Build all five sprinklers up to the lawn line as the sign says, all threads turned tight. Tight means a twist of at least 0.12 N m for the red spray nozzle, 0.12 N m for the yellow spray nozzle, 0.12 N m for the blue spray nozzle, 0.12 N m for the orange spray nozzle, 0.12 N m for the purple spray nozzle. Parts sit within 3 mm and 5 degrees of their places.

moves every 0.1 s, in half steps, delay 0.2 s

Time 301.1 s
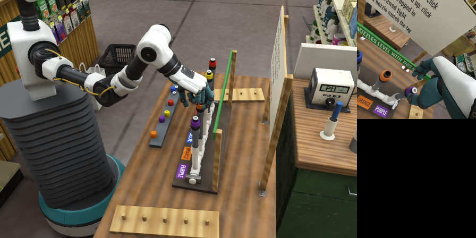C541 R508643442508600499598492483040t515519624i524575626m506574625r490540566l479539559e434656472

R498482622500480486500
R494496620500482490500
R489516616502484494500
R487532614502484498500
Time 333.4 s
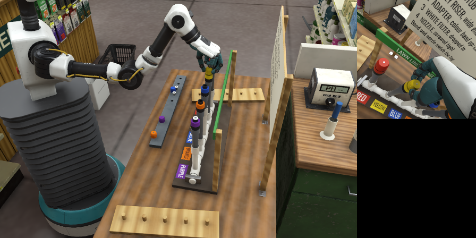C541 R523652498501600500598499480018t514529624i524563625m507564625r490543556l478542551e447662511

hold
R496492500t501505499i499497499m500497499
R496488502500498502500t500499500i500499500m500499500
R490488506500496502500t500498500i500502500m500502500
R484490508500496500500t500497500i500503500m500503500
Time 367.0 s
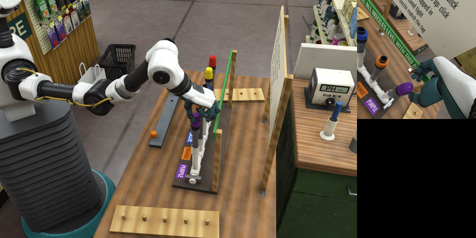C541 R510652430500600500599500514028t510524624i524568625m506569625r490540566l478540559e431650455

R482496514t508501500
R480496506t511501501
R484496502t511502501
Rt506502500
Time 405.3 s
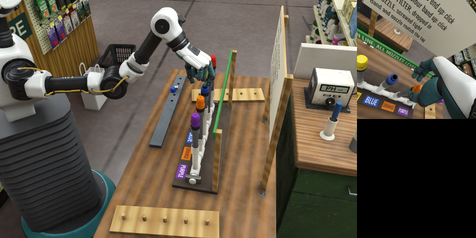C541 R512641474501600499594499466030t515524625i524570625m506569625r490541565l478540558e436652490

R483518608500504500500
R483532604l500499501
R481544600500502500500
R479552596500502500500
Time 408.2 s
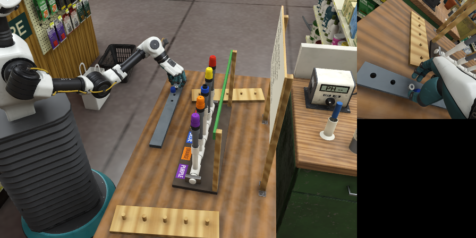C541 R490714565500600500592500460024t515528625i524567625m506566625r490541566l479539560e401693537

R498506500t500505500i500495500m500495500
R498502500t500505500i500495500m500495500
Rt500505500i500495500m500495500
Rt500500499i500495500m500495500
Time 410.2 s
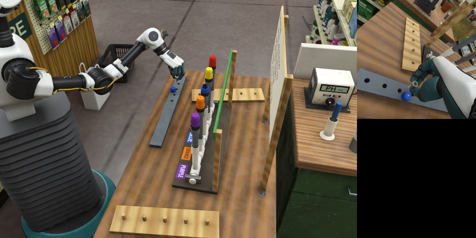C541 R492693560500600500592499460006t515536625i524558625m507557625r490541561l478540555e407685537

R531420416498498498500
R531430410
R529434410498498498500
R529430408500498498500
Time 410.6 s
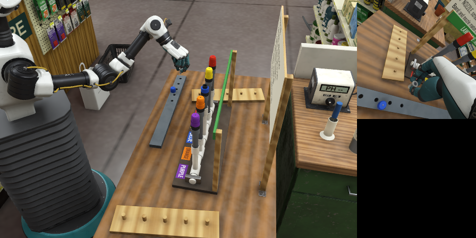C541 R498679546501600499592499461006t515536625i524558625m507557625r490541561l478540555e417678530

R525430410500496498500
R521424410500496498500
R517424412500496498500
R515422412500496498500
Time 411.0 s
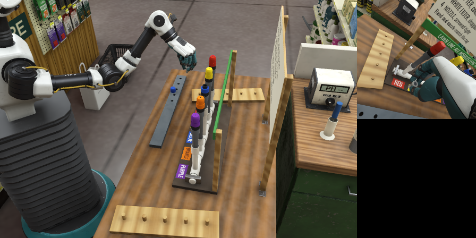C541 R504666527502600499593498463006t515536625i524558625m507557625r490541561l478540555e425671520

R515422412498494500500
R515424410498492500500
R515432406500492500500
R519446400500492500500
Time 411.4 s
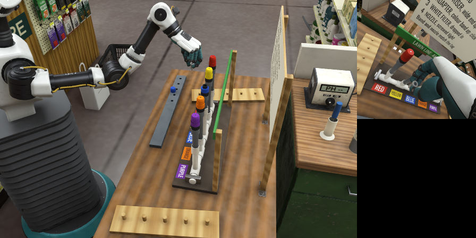C541 R508651509502600499594498466006t515536625i524558625m507557625r490541561l478540555e432660509

R523462396500492500500
R525484398500490502500
R525502406502490502500
R519514430
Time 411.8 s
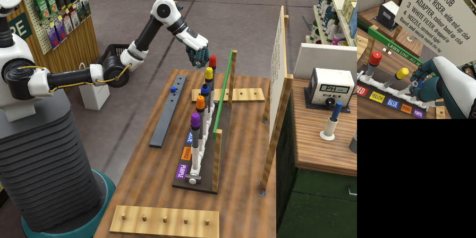C541 R513642489501600499596498472006t515536625i524558625m507557625r490541561l478540555e435650496

R509518458500496500500
R502514484
hold
hold
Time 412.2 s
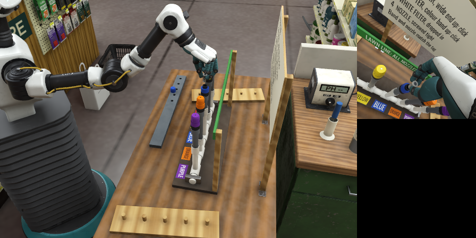C541 R518646475500600500597500477006t515536625i524558625m507557625r490541561l478540555e436650489

hold
hold
R496498500500500498500
R498500498502500494500
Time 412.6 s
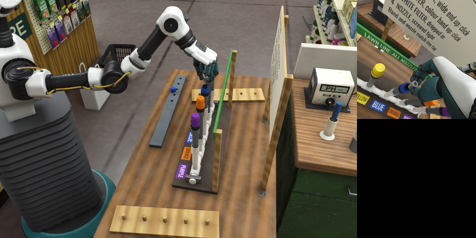C541 R518646476500600500597500476006t515536625i524558625m507557625r490541561l478540555e436651489

R498504498502500492500
R496506500
R496508502
R496508502
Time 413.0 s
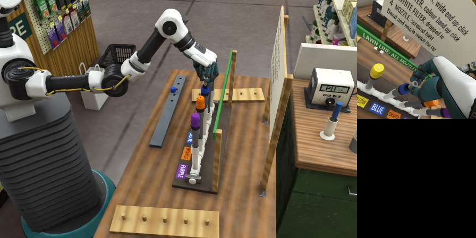C541 R518647475504600501597496476006t515536625i524558625m507557625r490541561l478540555e436655487

R496508502
R494508500
R494508500
R494508500
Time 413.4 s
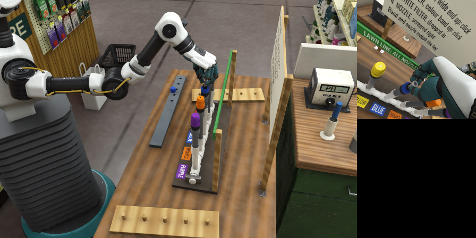C541 R518650475504600501597496476006t515536625i524558625m507557625r490541561l478540555e436657487

R494506500
hold
hold
Rt501504499
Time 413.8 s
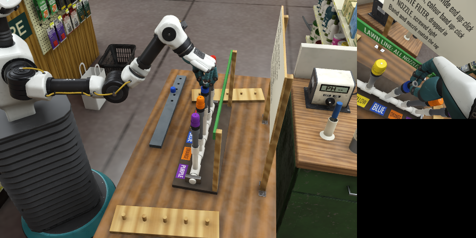C541 R517651475504600501597496477006t515536625i524558625m507557625r490541561l478540555e436660486

Rt501502500i500499500m500499500
Rt500499500i500501500m500501500
Rt500498500i500502500m500502500
Rt500496500i500504500m500504500
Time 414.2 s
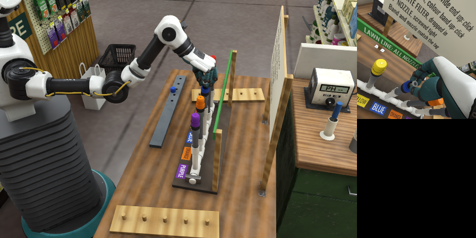C541 R517651475504600501597497476009t516535625i524559625m507558626r490541561l478540555e436660486

Rt500489500i500511500m500512500r500500502l500500501
Rt500485500i500514500m500515500l500500502
hold
Rt500494500r500500502l500500502
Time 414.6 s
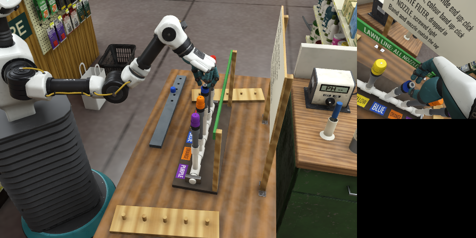C541 R517651475504600501597497476029t515525625i524569625m507569626r490541562l478540556e436660486

hold
Rr500500502
Rl501500501
Rr500499501
R496494502l500499501
Rr500499501l500499501
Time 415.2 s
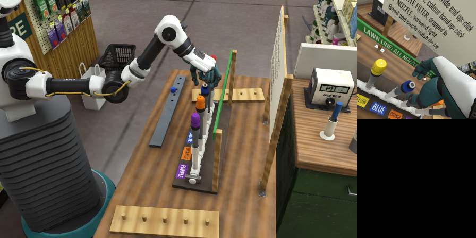C541 R517651475504600501597497476041t515519625i524574625m507575626r490541565l479540559e436660486

hold
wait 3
R496486502
R496474506
R490464524500496500500
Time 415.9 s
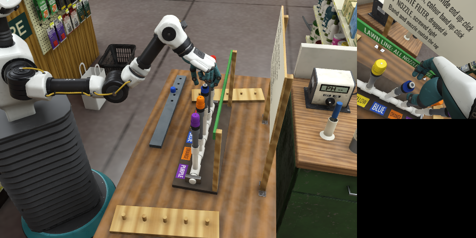C541 R517651475504600501597497476041t515519625i524574625m507575626r490540566l479539559e436659486

R483464550500492500500
R477468580498488500500
R471474602498484500500
R467490612500482500500
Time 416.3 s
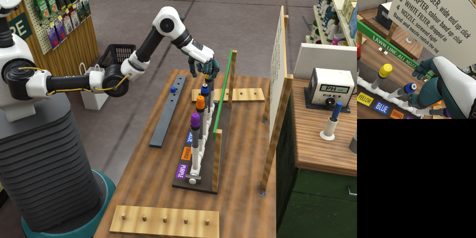C541 R515645484504600501598497481041t515519625i524574625m507575626r490540566l479539559e436655492

R465512612500482500500
R467534604500484502500
R467550600500486502500
R467562594500486502500
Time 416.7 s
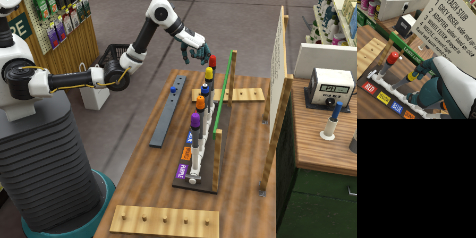C541 R509647506503600501600497493041t515519625i524574625m507575626r490540566l479539559e433660505

R469570590500486502500
R469576584500486500500
R471578582500488500500
R469582580500488502500
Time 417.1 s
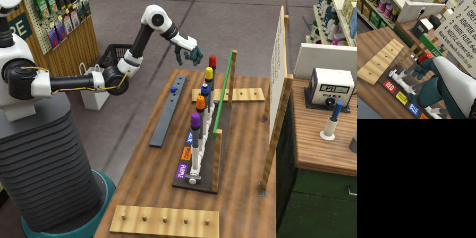C541 R502661525503600501600497503041t515519625i524574625m507575626r490540566l479539559e427674514

R469580578500488502500
R469582576500486502500
R467584576500486500500
R465586572500484500500
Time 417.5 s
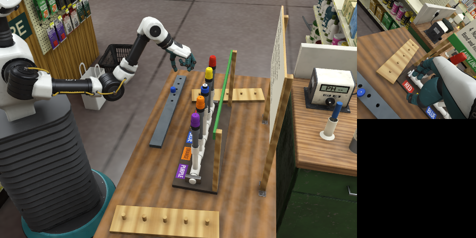C541 R496681542501600501599499513041t515519625i524574625m507575626r490540566l479539559e418686522

R463588570500484502500
R465588562498484502500
R467588554498484502500
R475578540500488500500
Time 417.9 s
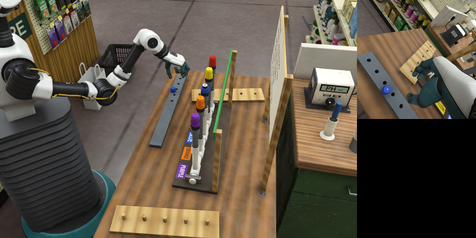C541 R490697555501600500597499522041t515519625i524574625m507575626r490540566l479539559e407697528

R484560524500494500500
R492536510500498500500
hold
hold
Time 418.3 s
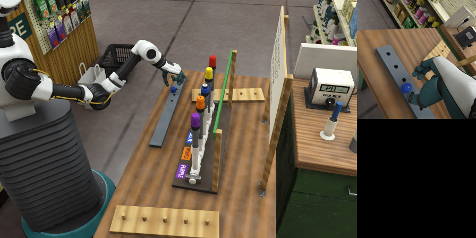C541 R486710560500600500596500528041t515519625i524574625m507575626r490540566l479539559e400703529

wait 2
R496498500t500503500i500498500m500498500
R496510500t500507500i500495500m500494500
R496522500i500495500
R496526500t500506500i500495500m500494500
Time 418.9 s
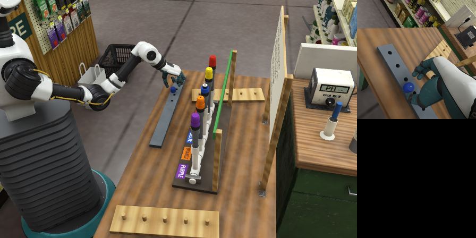C541 R486711560500600500596500528038t515520625i524573625m507574626r490540566l479539559e400704528

R496520500t499506500i500495500m500494500
R498512502t499506500i500495500m500494500
R498506502t500506500i500495500m500494500
Rt500501499i499494500m500499499
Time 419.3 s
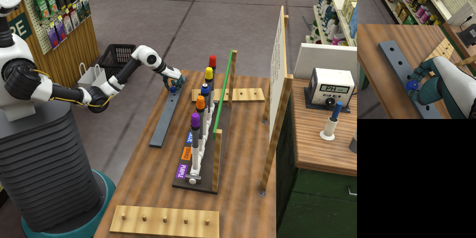C541 R486716560500600500596500528021t515529625i524566626m507565626r490540566l479539559e398706527

Rt500504499i499499500m500498499
Rt501509498i499498499m499496498r500500499l500500499
Rt501514497i499496498m499494498r500500497l501500497
Rt501515496i499494498m500493498
Rr500500497l501501497
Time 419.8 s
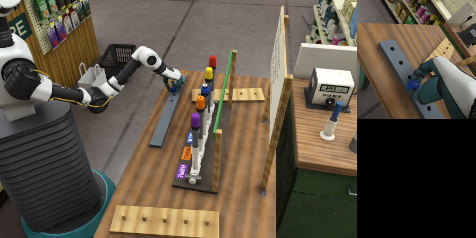C541 R486716560500600500596500528019t515530625i524564626m506564625r490540565l478539559e398706527

Rr500500497
Rl500500498
Rr499500497l500500498
R498492500
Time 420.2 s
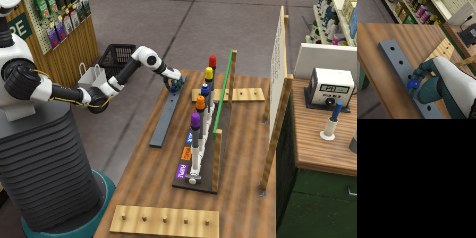C541 R486716560500600500596500528018t515530625i524564625m507564626r491540561l479540555e398706527

R498474498r500501497l500501498
R504448490
R514424476500498500500
R525410460t501513496r500501499l500501498
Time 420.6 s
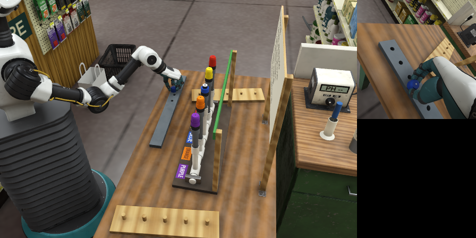C541 R486712560500600500596500528018t515530625i524564625m507564626r490541558l479541553e400704528

R533402448
R537402442500498500500
R537404438r499501499
R535404434500498500500
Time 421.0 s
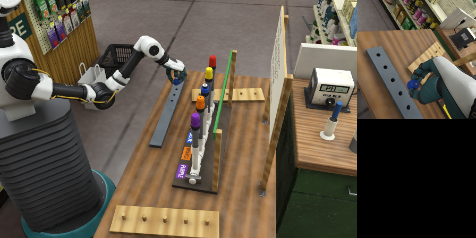C541 R492696551500600500596500529018t515530625i524564625m507564626r490542557l478542551e412695523

R531406432500498500500
R527406430500496500500
R525408426500496500500
R523408424500496500500
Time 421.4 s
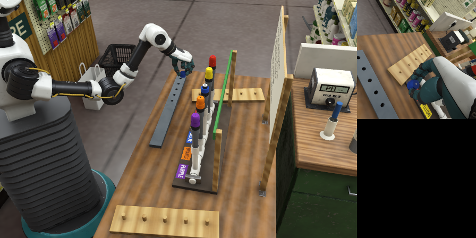C541 R500678538499600500595501531018t515530625i524564625m507564626r490542556l478542551e424682515

R521410422500496500500
R521412420500494498500
R519416416
R519424412500494498500
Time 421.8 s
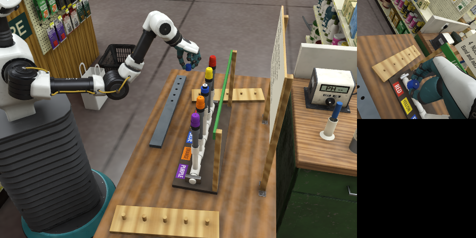C541 R505660522499600500594501534018t515530625i524564625m507564626r490542556l478542551e432668505

R521432408500494500500
R523448400500492500500
R525466394500492498500
R525486392500492498500
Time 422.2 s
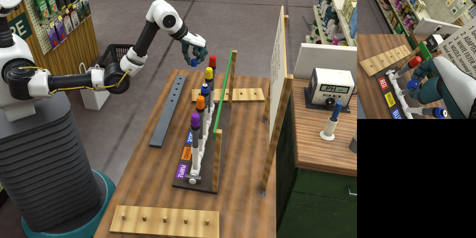C541 R511645501499600500592501539018t515530625i524564625m507564626r490542556l478542551e436653494

R523504394500492498500
R517516414500494498500
R511522438500496498500
R504516468
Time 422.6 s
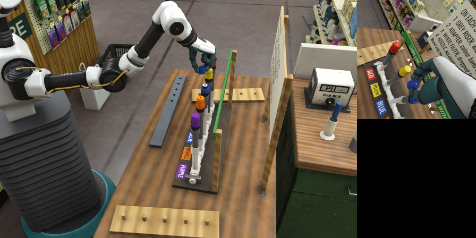C541 R516645482500600500590500543018t515530625i524564625m507564626r490542556l478542551e436646481

R498508490
R496500500
hold
hold
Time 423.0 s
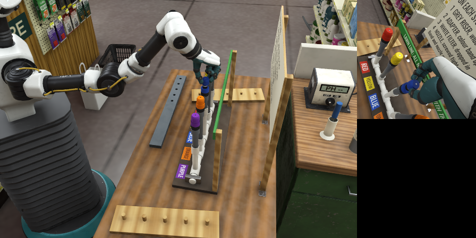C541 R518648476500600500590500544018t515530625i524564625m507564626r490542556l478542551e436647479

hold
R494498500
R492502498
R492506498
R494506500
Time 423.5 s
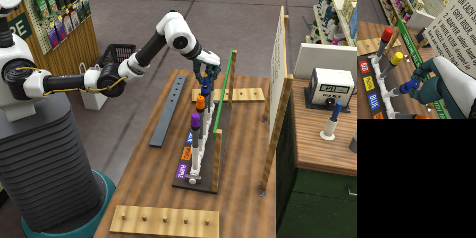C541 R518649475500600500590500544018t515530625i524564625m507564626r490542556l478542551e436648478

R496508502
R496508502
R496508502t500513497m499492497r500501499
R496508500
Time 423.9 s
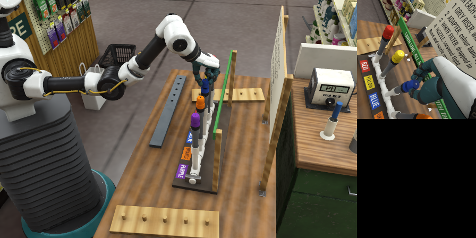C541 R518651475500600500590500544018t515530625i524564625m507564626r490542556l478542551e436651477

R496496500
hold
hold
hold
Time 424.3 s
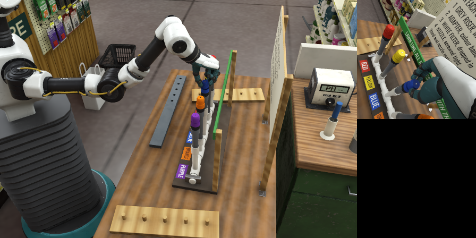C541 R518651475500600500590500544018t514530625i524564625m506564626r490543556l478542551e436651477

hold
hold
R496498500500512500500
R496498500500526500500
R496500500500534500500
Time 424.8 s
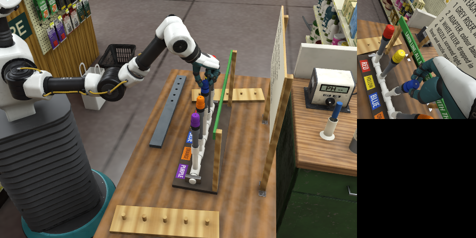C541 R518651475500600500592500540018t514531625i524564625m506564626r490543556l478542551e436651477

R496500500500536500500
R496500500500536500500
R496500500500536500500
R496500500498534500500
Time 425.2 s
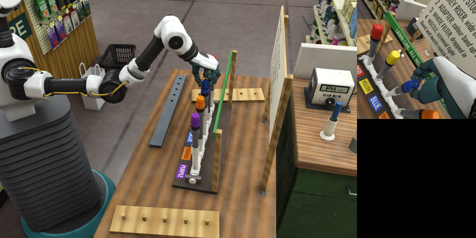C541 R517651475500600500598499519018t514531625i524564625m506564626r490543556l478542551e436655480

R496500500498532500500
R496500500500522500500
hold
hold
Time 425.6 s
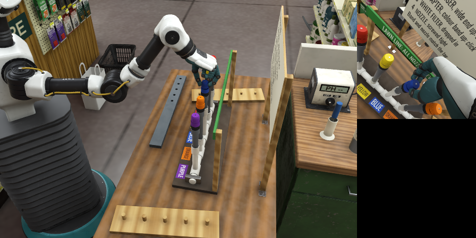C541 R517651476501600500600499498018t514531625i524564625m506564626r490543556l478542551e436657483

R498496500t500509498i500495499m500494498
R498494500498498502500t500503499i500498499m500498499
R492494504498496502500t500499500i500501500m500501500
R484494506t500497500i499504500m500503500
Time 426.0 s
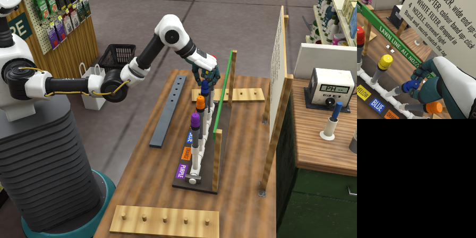C541 R518651476500600500600500498019t514530625i524564625m506564626r490543556l478542551e436656484

R484494494500496500500t500495500i499505500m500505500
R488494480i499504499m500503499r500498504l500498504
R486494470500496500500r500499504l500499503
R486496470m500499499r500498507l501498505
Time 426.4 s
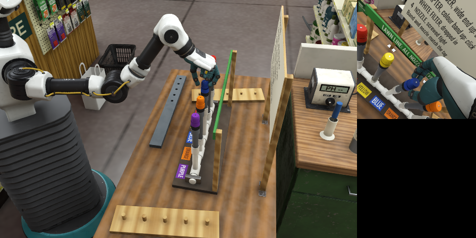C541 R516651474499600500600501500030t514525625i524572626m506570626r490542557l478541551e436657482

R514496486500498500500m500499500
R546496507500498500500t501500499i500495500r500500503l500500502
R538496524500496500500i500496500r500500502l500500502
R508496526500496500500r500500502
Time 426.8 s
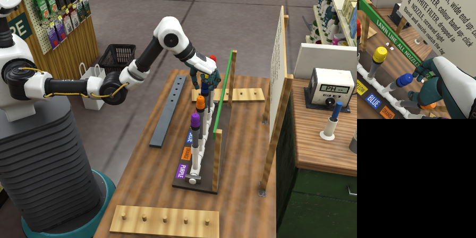C541 R519651471499600500600501502030t514525625i523571625m506569625r490540563l479539556e436653481

R490496524t501502500r500500502l501499502
R492496528500496498500t504503500l500500502
R500496530r500500501
R508496530500496500500t505506500l500500501
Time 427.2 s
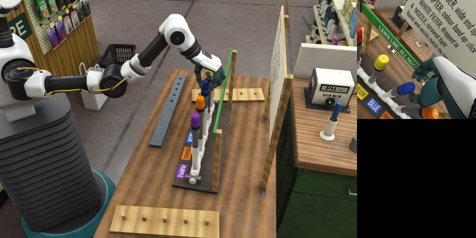C541 R520651475499600499600501505033t511520625i523568625m506569625r490541566l478539559e436652484

R486496526t506509499
R452498521t504511499
R452498503500498498500t501507499
R480496484502496498500t499500500
